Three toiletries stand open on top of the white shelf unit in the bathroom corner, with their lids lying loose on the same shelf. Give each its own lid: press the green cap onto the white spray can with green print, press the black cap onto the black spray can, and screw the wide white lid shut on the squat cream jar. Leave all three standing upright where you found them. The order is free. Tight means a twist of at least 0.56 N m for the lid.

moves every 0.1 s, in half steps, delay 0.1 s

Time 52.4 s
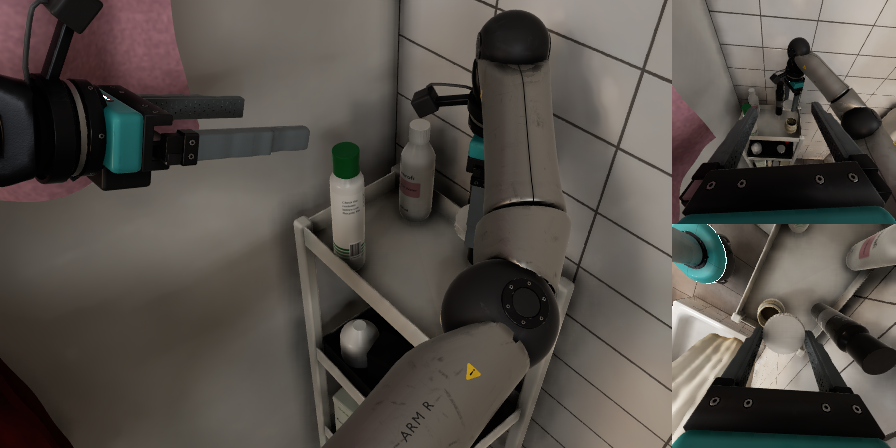C543 R538638391499600500545500589059e525601328 L482574360575538555564485424080e370547325

Le506476456
Le509476452
Le508480460
hold
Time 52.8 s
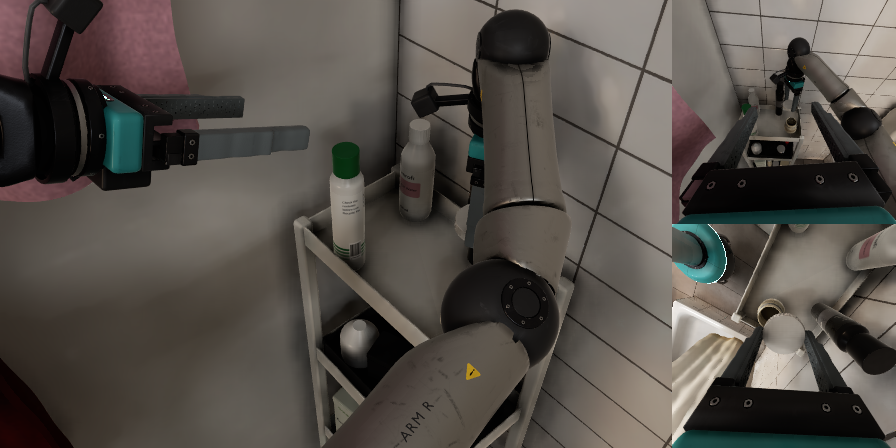C543 R538638391499600500545500589059e525601328 L482574360575538555564485424080e371544318

hold
hold
L519514526498486505500e536500517
L539526552497474511500e574504538
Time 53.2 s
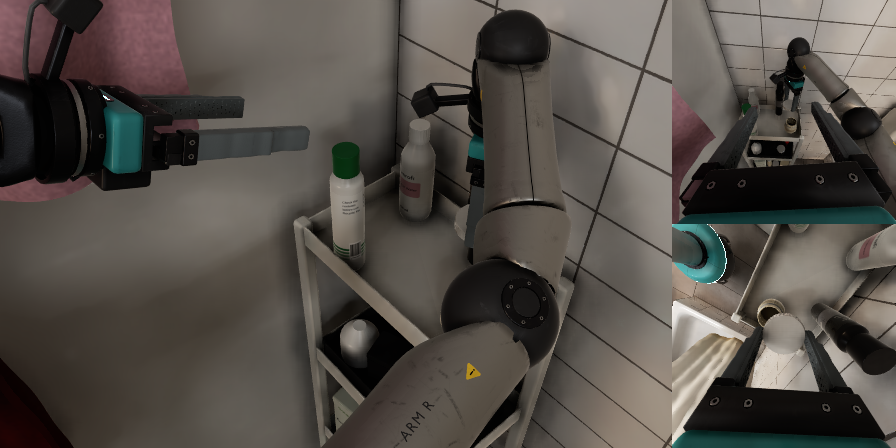C543 R538638391499600500545500589059e526601328 L482574361574538556564485425080e374542317

L550536560495470512500e591512547
L543536556497470511500e586520543
L535536549497472511500
L533536541496474509500
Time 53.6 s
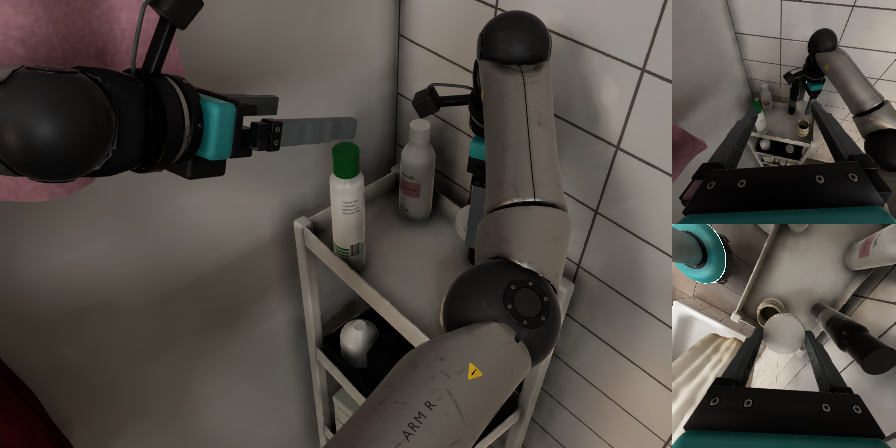C543 R538638391499600500545500589059e526601328 L490580372559545567579488439080e389545324

R502500499 L522524525497484506500
L506510508
hold
hold
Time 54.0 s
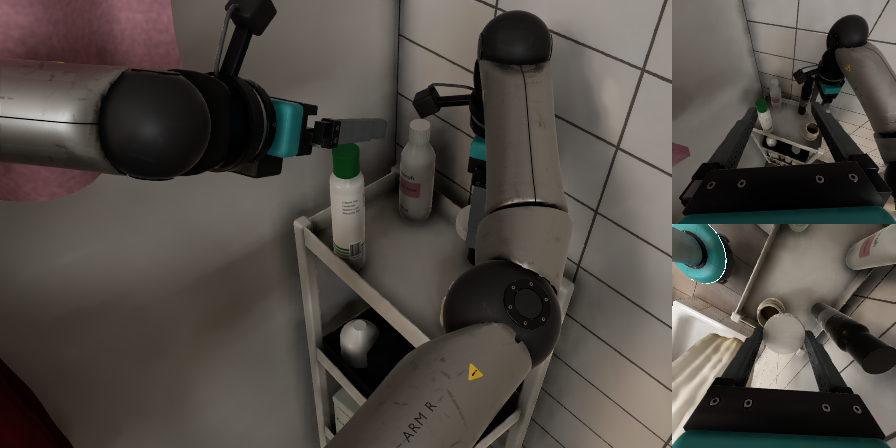C543 R538638391499600500545500589059e526601328 L495586377548550573586491450080e400547325

hold
Le502492487
Le507484471
Le511482460
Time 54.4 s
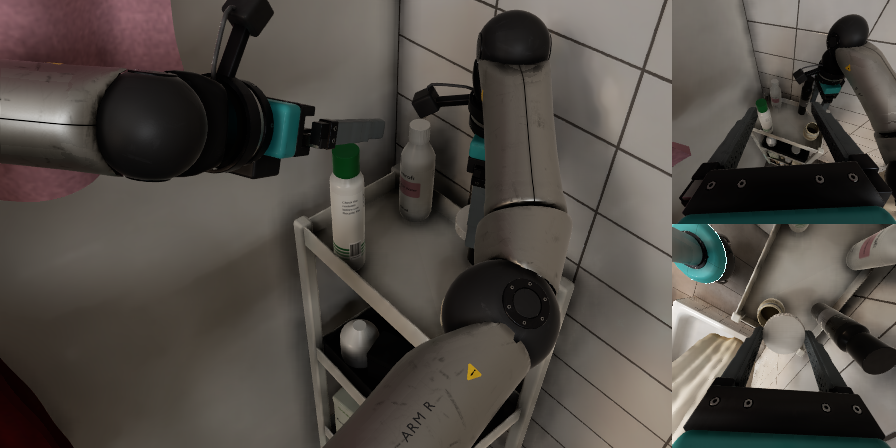C543 R538638391499600500545500589059e526601328 L495585377548549573586491449080e400547324

L500500500e510486463
Le507494478
hold
hold
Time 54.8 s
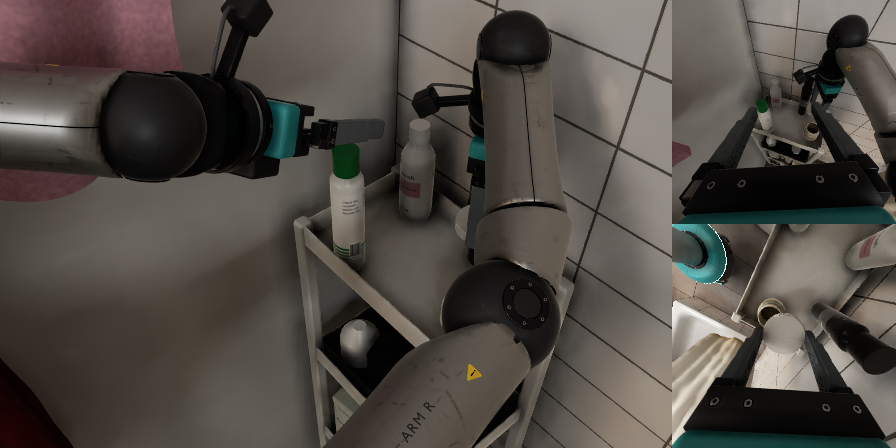C543 R538638391499600500545500589059e526601328 L495585377548549573586491449080e402544317

hold
hold
L500500500e493508522
Le487518548
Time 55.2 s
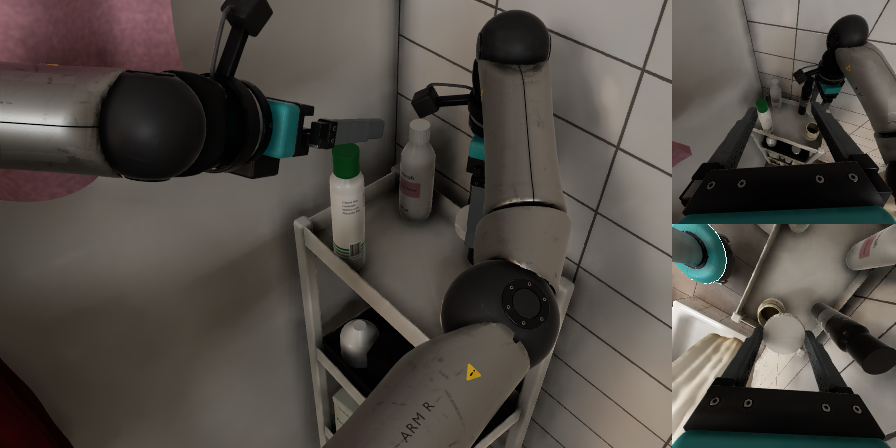C543 R538638391499600500545500589059e526601328 L495585377548549573586491449080e402544317

Le484528560
Le487534561
L502500499e492538561
Le495542559
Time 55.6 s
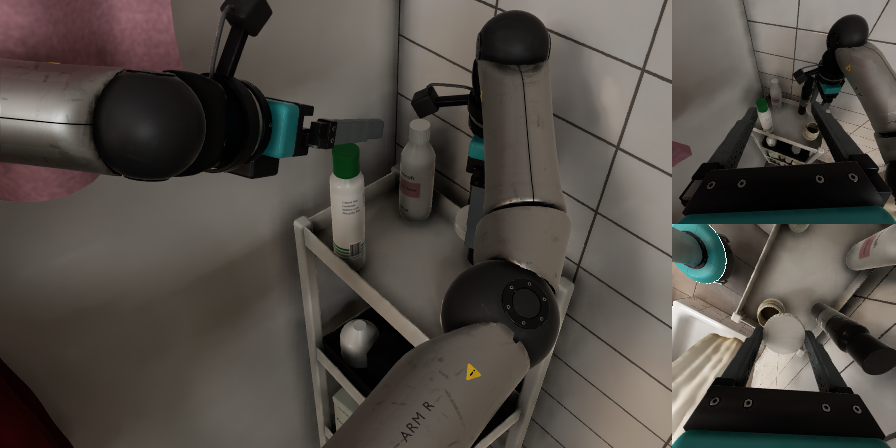C543 R538638391499600500545500589059e526601328 L495585377548550572586491449080e399551332

Le500546556
L500498500e503550553
Le507552548
L507512510498494501500e525552539
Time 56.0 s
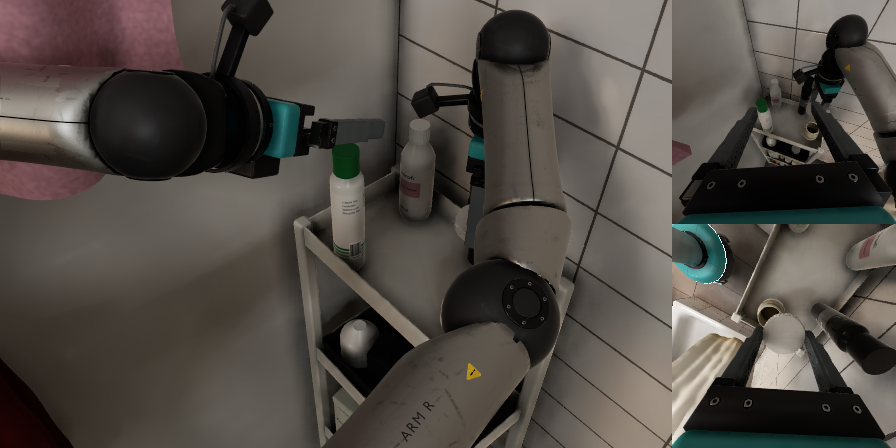C543 R538638391499600500545500589059e526601328 L495585377548550572586491449080e399559341

L519532524497486506500e551538516
L528546528492482511500
L529550525492484511500
L523550522492486511500
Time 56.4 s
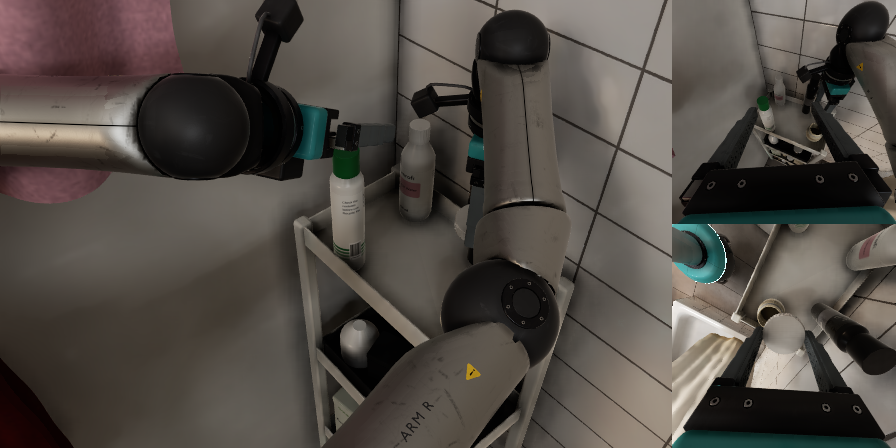C543 R538638391499600500545500589059e526601328 L499592382538555574591494458080e411568345

L519550519492490511500
L520548517492494511500
L519544515491496509500
L512532510494498506500
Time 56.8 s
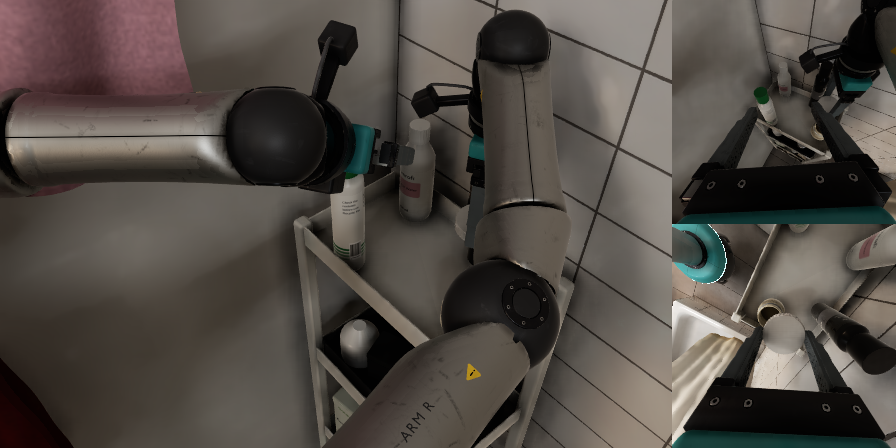C543 R538638391499600500545500589059e526601328 L503602386529561573593499464080e419572344

hold
L500502500
L500500500500500500500
L500500500
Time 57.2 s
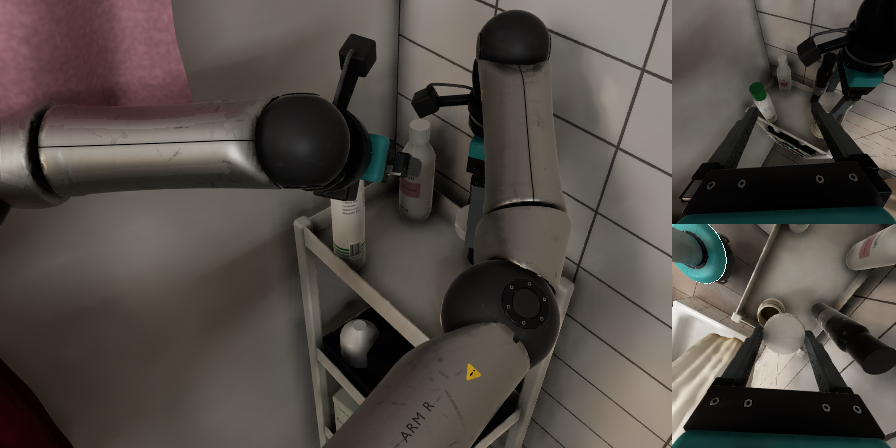C543 R538638391499600500545500589059e526601328 L505606387527564572594500465080e422575343

hold
hold
hold
hold
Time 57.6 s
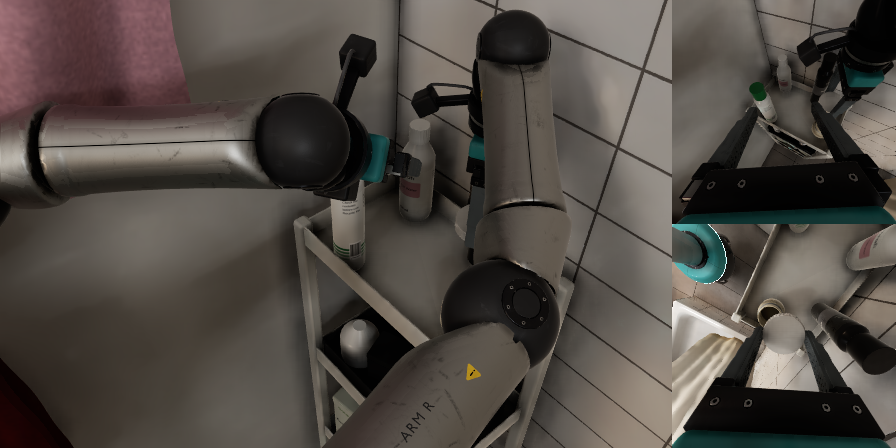C543 R538638391499600500545500589059e526601328 L505606387526564572594500465080e422575343

hold
hold
hold
hold
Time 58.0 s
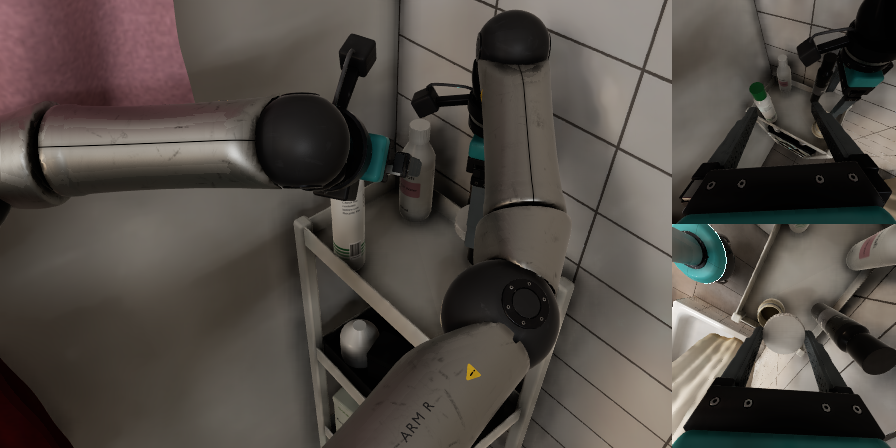C543 R538638391499600500545500589059e526601328 L505606387526564572594500465080e422575343

hold
hold
hold
hold
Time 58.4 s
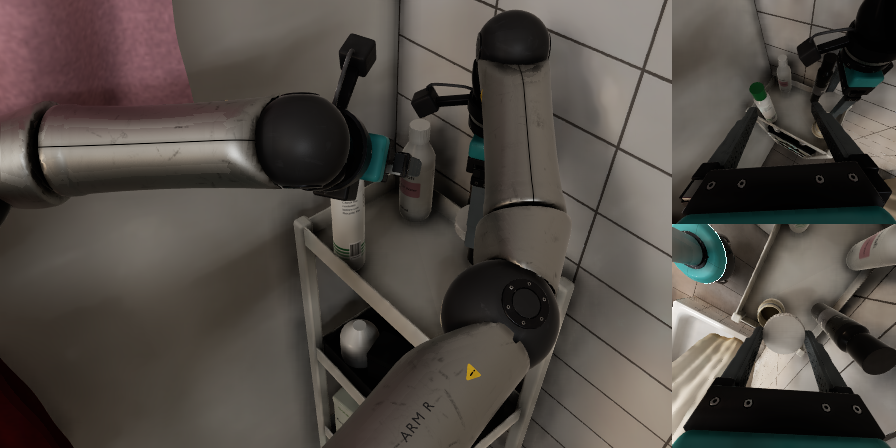C543 R538638391499600500545500589059e526601328 L505606387526564572594500465080e422575343

hold
hold
hold
Le499490494
Le498472483
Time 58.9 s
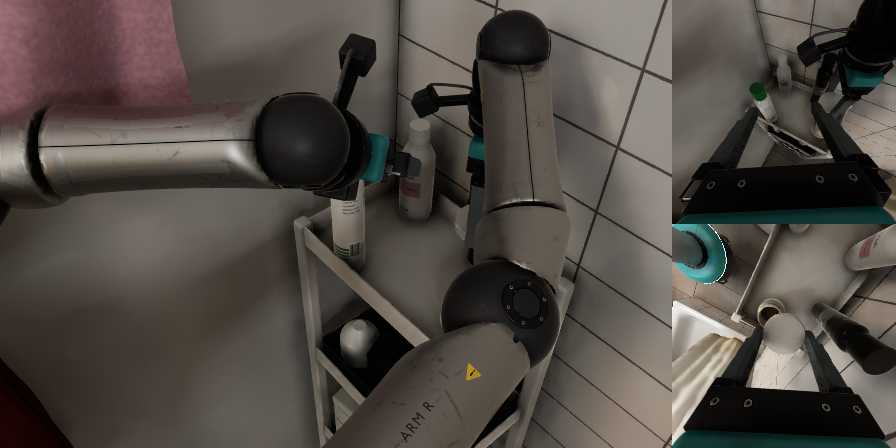C543 R538638391499600500545500589059e526601328 L505606387526564572594500465080e422575343

L500500500e499462473
Le501460468
Le504462464
L500500500e505466463
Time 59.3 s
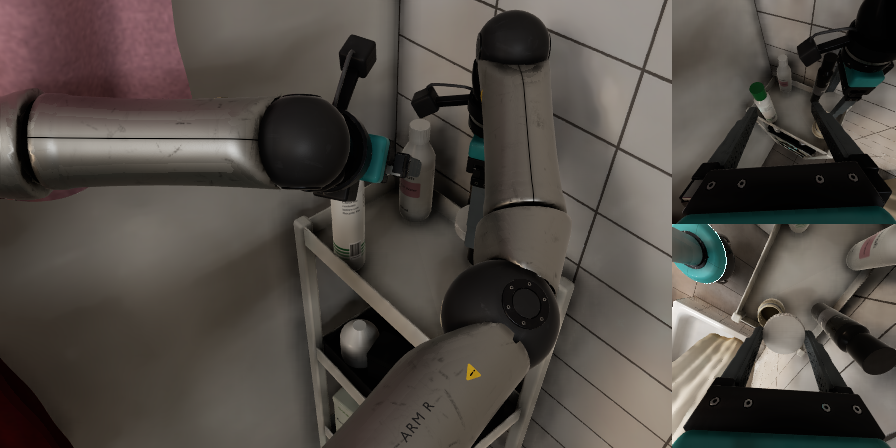C543 R538638391499600500545500589059e526601328 L505606387526564572594500465080e422568338

Le506476472
hold
hold
hold
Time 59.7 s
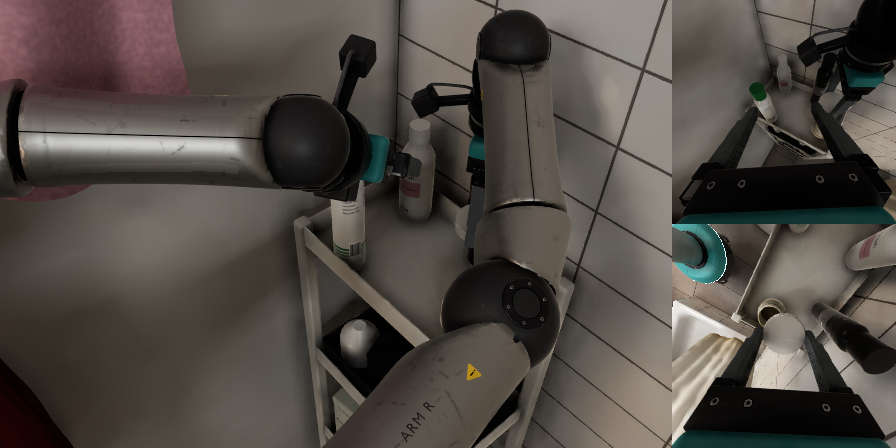C543 R538638391499600500545500589059e526601328 L505606387527564572594500465080e423563333

hold
hold
R500508500e501502497 L498506501e499506498
R500522500e501516497 L498522501e501522497
R500538500e500536500 L500538500e502538499
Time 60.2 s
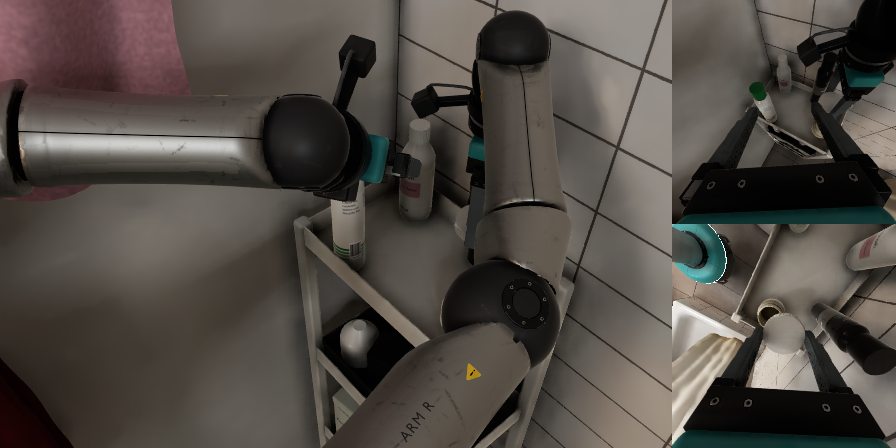C543 R538639391499600500545500589059e526603328 L504607387527564572594500465080e422565333

R500550500e502548499 L502550499e501546502
R500554500e504550498 L500554500e502546504
R500550500e502546499 L500550500e501544502
R500542500e500542500 L501542502e500542500
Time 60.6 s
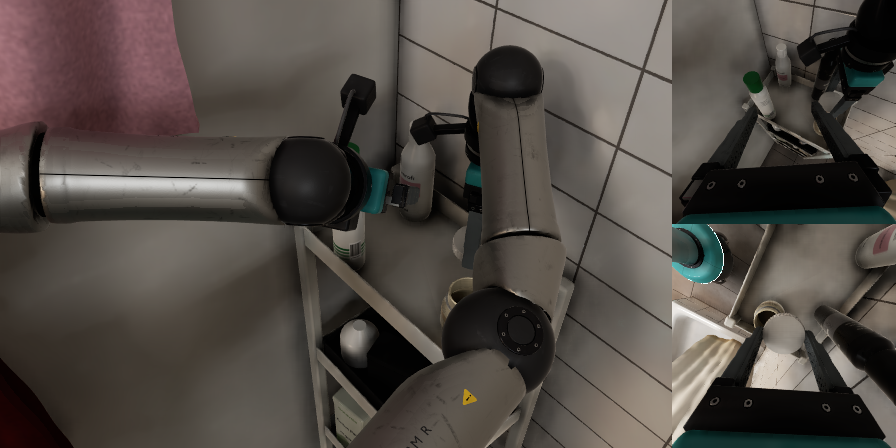C543 R538650391499600500545500589059e526613328 L505618387526564572594500465080e422575333

R500532500e496536502 L500532500e501540497
R500516500e496522502 L500518500e499528498
hold
hold
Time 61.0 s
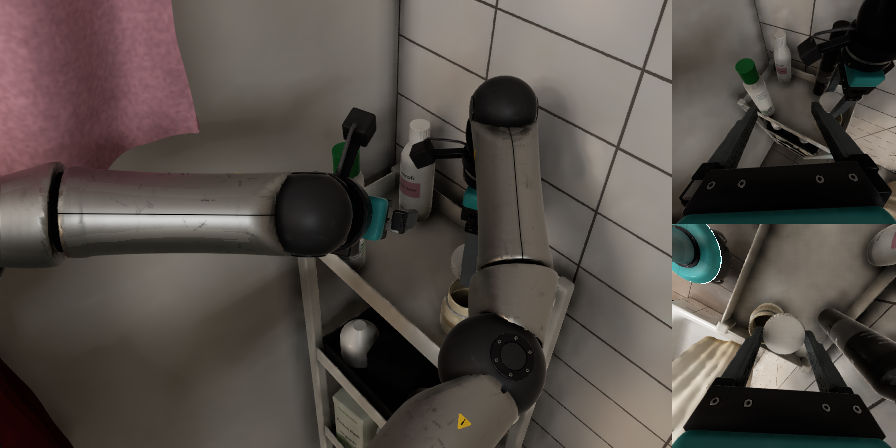C543 R538656391499600500545500589059e526618328 L505623387527564572594500465080e422580333

L500500500
hold
hold
Le497512515
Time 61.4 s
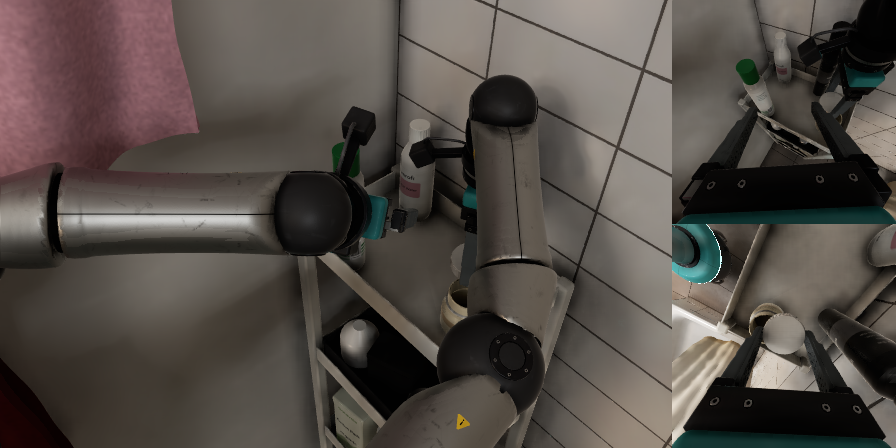C543 R538655391499600500545500589059e526618328 L505623387527564572594500465080e422580333

Le495530532
Le495542541
L500500500e497546542
Le500550538
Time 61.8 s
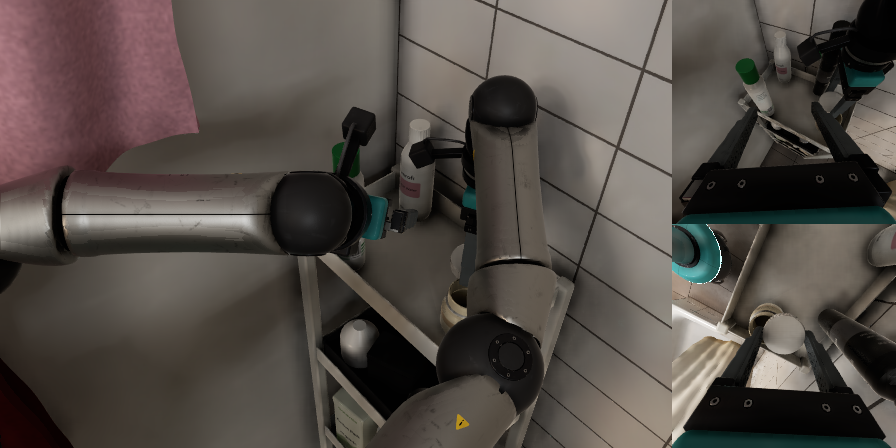C543 R538655391499600500545500589059e526618328 L505623387527564572594500465080e421588340

Le503552532
L501500502e508554528
Le512556523
L504510495498500501500e516550514
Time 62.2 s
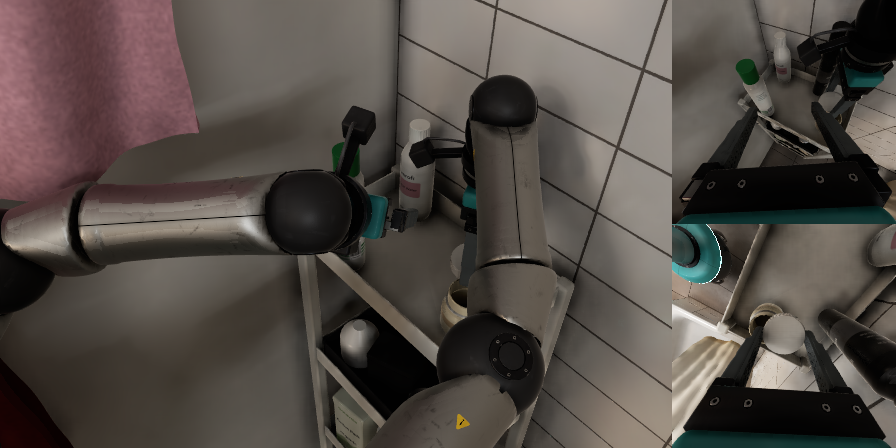C543 R538655391499600500545500589059e526618328 L505623387527564572594500465080e422596345

L513530486493504504500
L521546480488506504500
L524554476487508505500
L523560474487512505500
